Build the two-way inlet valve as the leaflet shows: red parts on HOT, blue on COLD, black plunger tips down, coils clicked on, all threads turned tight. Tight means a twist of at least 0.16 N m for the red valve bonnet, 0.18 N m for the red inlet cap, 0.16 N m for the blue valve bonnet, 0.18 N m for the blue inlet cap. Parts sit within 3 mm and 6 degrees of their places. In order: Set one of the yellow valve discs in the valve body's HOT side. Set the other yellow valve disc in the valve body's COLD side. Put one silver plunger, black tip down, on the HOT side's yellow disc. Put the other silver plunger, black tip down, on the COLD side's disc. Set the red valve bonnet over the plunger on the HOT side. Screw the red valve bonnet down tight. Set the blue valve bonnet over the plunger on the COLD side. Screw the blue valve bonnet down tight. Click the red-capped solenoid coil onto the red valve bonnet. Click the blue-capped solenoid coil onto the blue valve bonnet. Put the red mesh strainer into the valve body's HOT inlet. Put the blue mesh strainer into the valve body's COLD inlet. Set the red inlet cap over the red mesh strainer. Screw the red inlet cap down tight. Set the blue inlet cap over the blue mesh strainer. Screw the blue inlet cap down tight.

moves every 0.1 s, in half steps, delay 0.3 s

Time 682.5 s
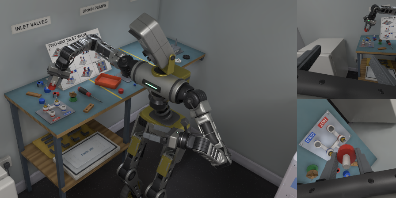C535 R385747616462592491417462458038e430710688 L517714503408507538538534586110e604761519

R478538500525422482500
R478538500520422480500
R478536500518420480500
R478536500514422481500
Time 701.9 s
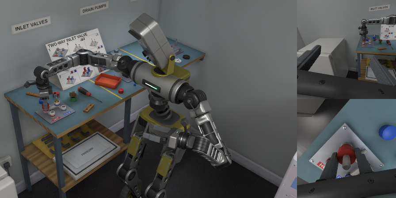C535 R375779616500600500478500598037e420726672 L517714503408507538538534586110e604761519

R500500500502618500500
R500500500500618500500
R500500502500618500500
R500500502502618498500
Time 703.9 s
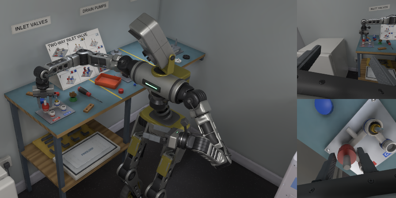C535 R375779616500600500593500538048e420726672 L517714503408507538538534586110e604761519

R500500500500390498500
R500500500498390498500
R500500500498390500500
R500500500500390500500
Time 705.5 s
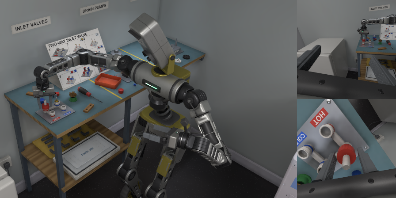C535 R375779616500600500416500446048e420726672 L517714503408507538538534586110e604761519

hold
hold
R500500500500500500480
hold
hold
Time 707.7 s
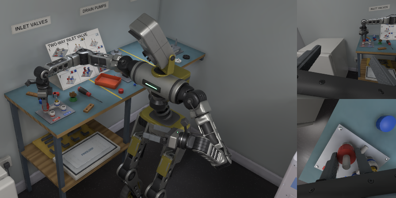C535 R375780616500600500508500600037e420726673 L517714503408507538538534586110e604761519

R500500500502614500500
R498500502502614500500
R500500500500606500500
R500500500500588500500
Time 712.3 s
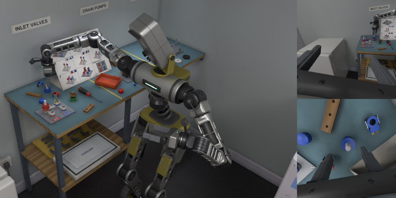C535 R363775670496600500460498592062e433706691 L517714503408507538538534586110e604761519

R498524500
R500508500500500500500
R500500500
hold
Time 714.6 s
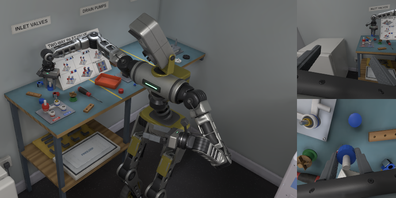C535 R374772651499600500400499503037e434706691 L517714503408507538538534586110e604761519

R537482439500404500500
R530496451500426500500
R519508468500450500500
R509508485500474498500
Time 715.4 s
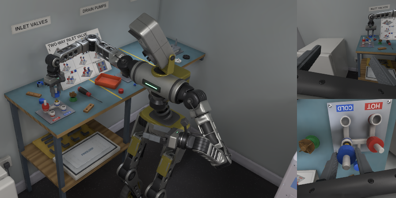C535 R387768631500600500451501413037e430709688 L517714503408507538538534586110e604761519

R502504500
R502510498498500502500
R500518498
R500524500500500500500
R500532500
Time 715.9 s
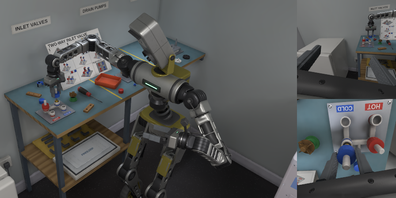C535 R387769631500600500450500413037e430709688 L517714503408507538538534586110e604761519

R500534500
R500530500
R500524500
R500514500
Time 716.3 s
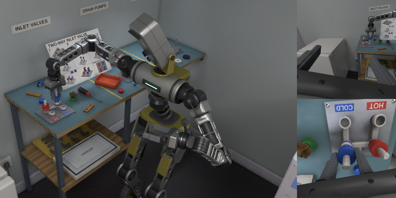C535 R387775631500600500450500413037e430710688 L517714503408507538538534586110e604761519

R500506500
hold
hold
hold
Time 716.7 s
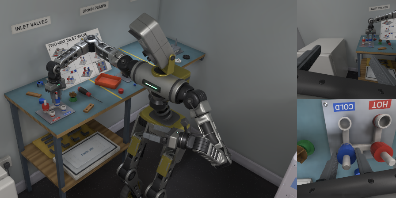C535 R387778631500600500450500413037e430710687 L517714503408507538538534586110e604761519

R500504500500550500500
R500504500500598500500
R500504500500618500500
R500504500500622500500
R500504502500622500500
R500504502500622500500
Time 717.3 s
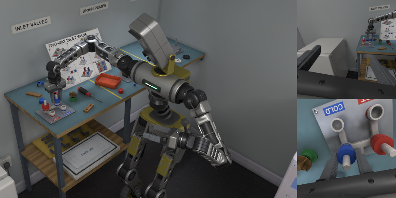C535 R387778631500600500417500444037e430710687 L517714503408507538538534586110e604761519

R500504500500622500500
R500504500500622500500
R500504500500622500500e500506502
R500504502500622498500
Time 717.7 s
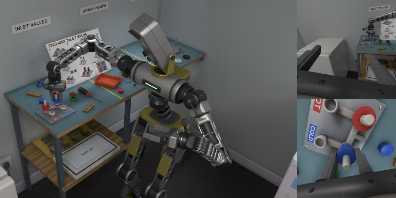C535 R387778631500600500402500518037e430710688 L517714503408507538538534586110e604761519

R500504500500622498500
R500504500500622498500
R500504500500622498500
R500504500500622498500
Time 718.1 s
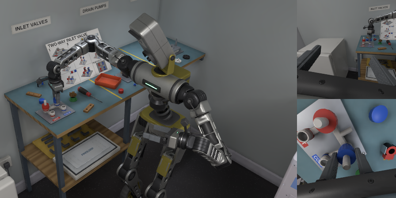C535 R387778631499600500462500593037e430710688 L517714503408507538538534586110e604761519

R500504500500622498500
R500504500500622500500
R500504500500622500500
R500504500500622498500
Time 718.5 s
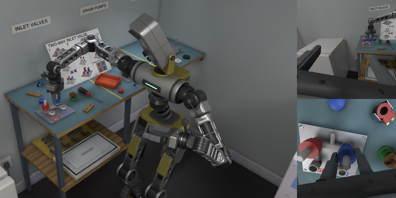C535 R387778631499600500548500588037e430710687 L517714503408507538538534586110e604761519

R500504500500622500500
R500504500500614500500
R500504500498574500500
hold
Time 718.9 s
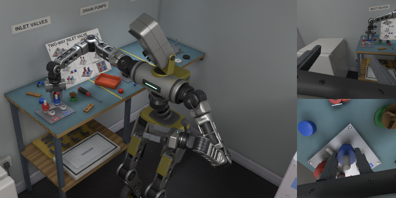C535 R387778631500600500596500528037e430710687 L517714503408507538538534586110e604761519

hold
hold
R500500500500500500500
hold
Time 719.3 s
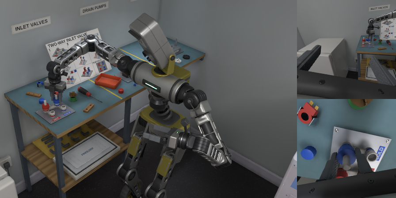C535 R387779631499600500597500475037e430709687 L517714503408507538538534586110e604761519

hold
hold
R500500500500500500511
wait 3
R500500500500482500500
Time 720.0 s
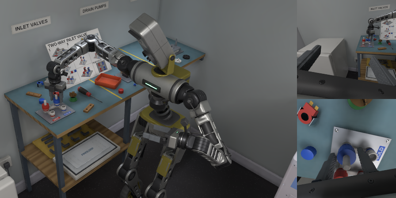C535 R387779631499600500597501475048e430709687 L517714503408507538538534586110e604761519

R500502500500438500500
R500504500500402500500
R500502500500386500500
R500500500500382500500
R500500500500382500500
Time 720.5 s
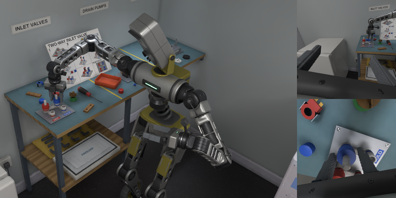C535 R387779631500600500600500494048e430709687 L517714503408507538538534586110e604761519

R500500500500382500500
R500500500500382500500
R500500500500382500500
R500500500500384500500
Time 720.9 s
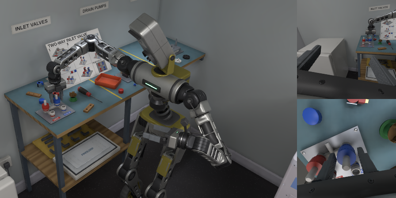C535 R387779631500600500562500579048e430709687 L517714503408507538538534586110e604761519

R500500500500384500500
R500500500500382500500
R500500500500382500500
R500500500500382500500
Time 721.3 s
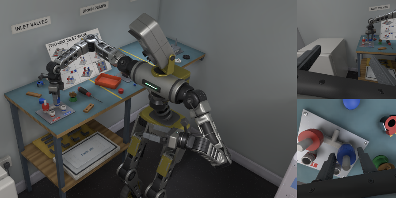C535 R387779631500600500480500598048e430709687 L517714503408507538538534586110e604761519

R500500500498382500500
R500500500498382500500e500506502
R500500500500382500500
R500500500500382500500
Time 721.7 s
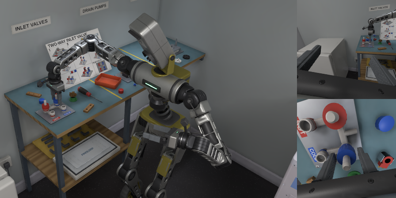C535 R387779631500600500412500547048e430709687 L517714503408507538538534586110e604761519

R500502500500384500500
R500500500500384500500
R500500500500382500500
R500500500500382500500
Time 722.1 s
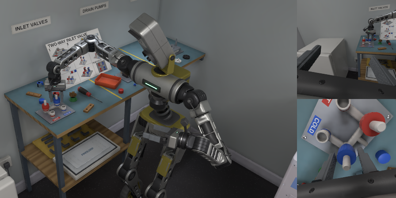C535 R387779631500600500407500463048e430710687 L517714503408507538538534586110e604761519

R500500500500382500500
R500500500500382500500
R500500500500382500500
R500500500500384500500
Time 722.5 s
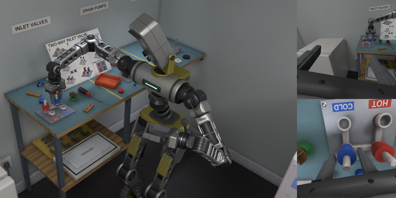C535 R387779631500600500468500405048e430709687 L517714503408507538538534586110e604761519

R500500500500402500500
R500500500500444500500
hold
hold
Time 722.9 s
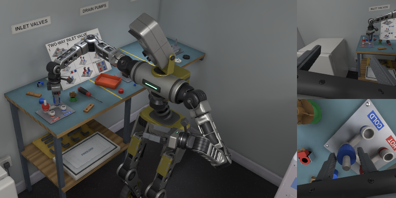C535 R387779631500600500542500409048e430709687 L517714503408507538538534586110e604761519

R500500500500500500480
hold
R500500500
hold
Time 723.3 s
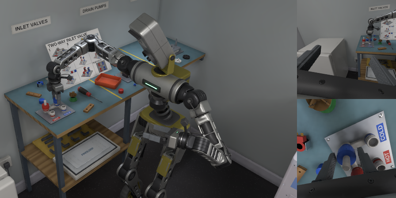C535 R387779631500600500563500422047e430709687 L517714503408507538538534586110e604761519

R500500500500504500500
R500500500500540500500
R500500500500586500500
R500500500500610500500
R500500500500616500500
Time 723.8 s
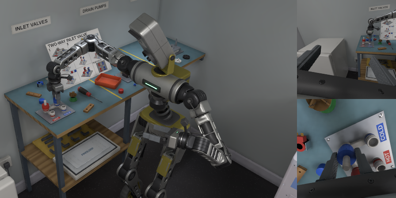C535 R387779631500600500560500420038e430709687 L517714503408507538538534586110e604761519

R500500500500618500500
R500500500500618500500e500506502
R500500500500618500500
R500500500500618500500
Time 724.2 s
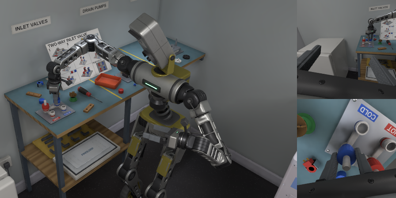C535 R387779631500600500484500401038e430709687 L517714503408507538538534586110e604761519

R500500500500618500500
R500500502500618500500
R500500502500618500500
R500500502500618500500
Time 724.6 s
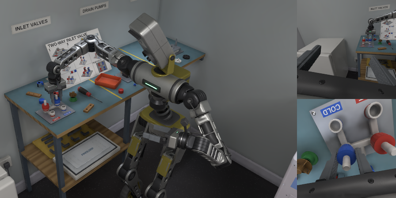C535 R387779631500600500420500440038e430710687 L517714503408507538538534586110e604761519

R500500500500618500500
R500500500500618500500
R500500502500618500500
R500500502500618500500
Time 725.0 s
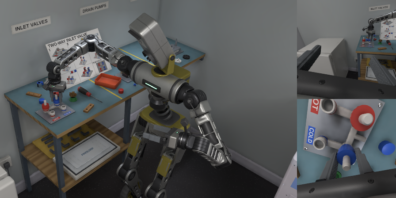C535 R387779631500600500405500533038e430709687 L517714503408507538538534586110e604761519

R500500502500618498500
R500500500500618498500
R500500500500618500500
R500500500500618500500e500506502
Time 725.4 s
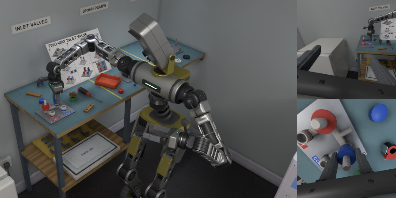C535 R387779631500600500464500593038e430709687 L517714503408507538538534586110e604761519

R500500500500616500500
R500500500500616500500
R500500500500618500500
R500500500500618500500
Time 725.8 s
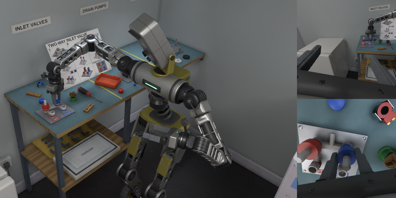C535 R387779631500600500539500592038e430709687 L517714503408507538538534586110e604761519

R500500500500618500500
R500500500500616500500
R500500500500580500500
hold
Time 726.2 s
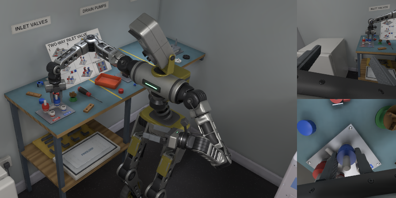C535 R387779631500600500598500520038e430709687 L517714503408507538538534586110e604761519

R500500500500506500500
hold
R500500500500500500510
hold
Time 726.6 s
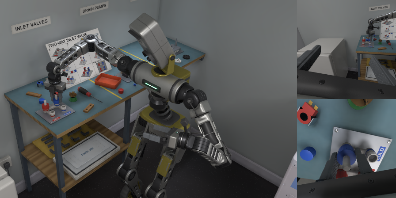C535 R387779631500600500597500474038e430709687 L517714503408507538538534586110e604761519

hold
hold
R500500500500496500500
R500500500500460500500
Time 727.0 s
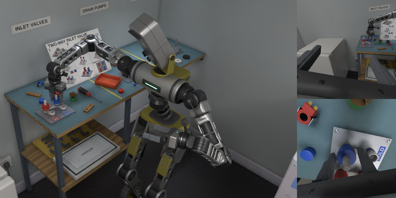C535 R387779631500600500597500474048e430709687 L517714503408507538538534586110e604761519

R500500500500416500500
R500500500500390500500
R500500500500384500500
R500500500500382500500
R500500500500382500500
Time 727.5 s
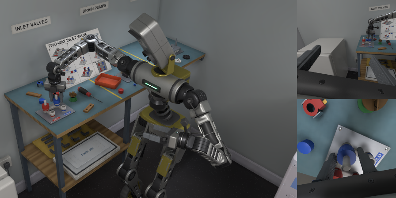C535 R387779631500600500600500504048e430709687 L517714503408507538538534586110e604761519

R500500500500382500500
R500500500500382500500
R500500500500382500500e500506502
R500500500500382500500
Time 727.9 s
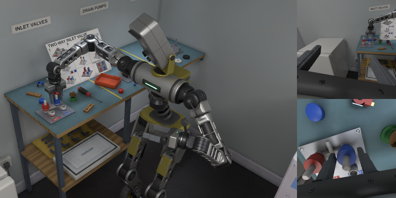C535 R387779631500600500553500585048e429709687 L517714503408507538538534586110e604761519

R500498500498382500500
R500500500500384500500
R500500500500384500500
R500500500500382500500
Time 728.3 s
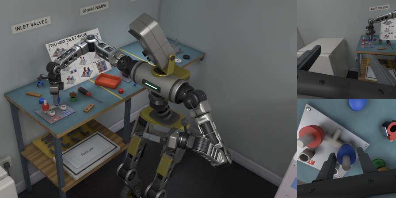C535 R387779631500600500469500595048e430709687 L517714503408507538538534586110e604761519

R500500500500382500500
R500500500500382500500
R500500500500382500500
R500500500500382500500
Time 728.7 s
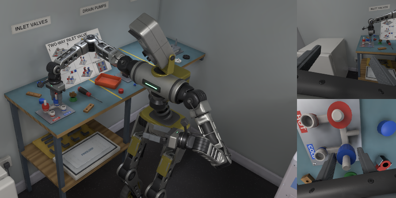C535 R387779631500600500412500547048e430709687 L517714503408507538538534586110e604761519

R500500500500382500500
R500500500500382500500
R500500500500384500500
R500500500500384500500
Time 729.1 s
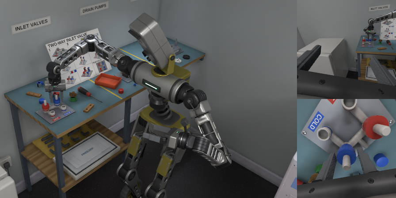C535 R387779631500600500407500463048e430709687 L517714503408507538538534586110e604761519

R500500500500382500500e500506502
R500500500500382500500
R500500500500382500500
R500500500500386500500
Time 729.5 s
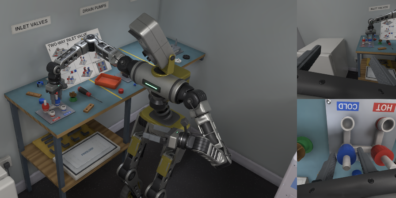C535 R387779631499600500478500402048e430709687 L517714503408507538538534586110e604761519

R500500500500422500500
R500500500500468500500
hold
hold
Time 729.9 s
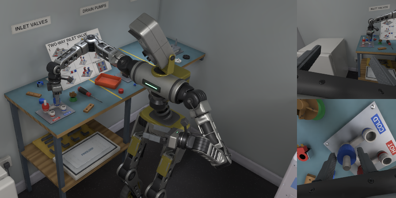C535 R387779631500600500551500414048e430709687 L517714503408507538538534586110e604761519

R500500500500500500480
hold
hold
hold
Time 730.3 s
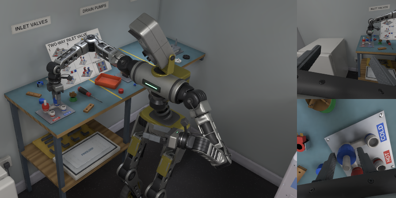C535 R387779631500600500563500422048e430709687 L517714503408507538538534586110e604761519

R500500500500518500500
R500500500500562500500
R500500500500600500500
R500500500500616500500
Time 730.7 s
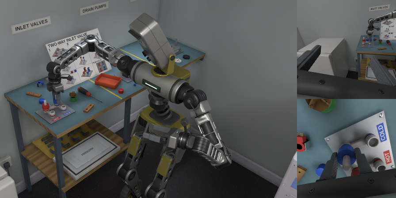C535 R387779631500600500559500419037e430709687 L517714503408507538538534586110e604761519

R500500500500618498500
R500500500500618498500
R500500500500618500500
R500500500500618500500
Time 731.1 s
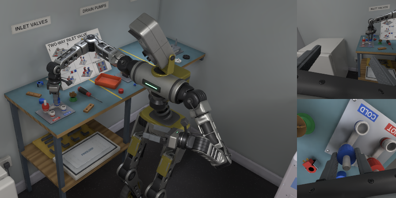C535 R387779631499600500495500400037e430709687 L517714503408507538538534586110e604761519

R500500500500618498500
R500500500500618500500
R500500502500618500500e500506502
R500500502500618498500
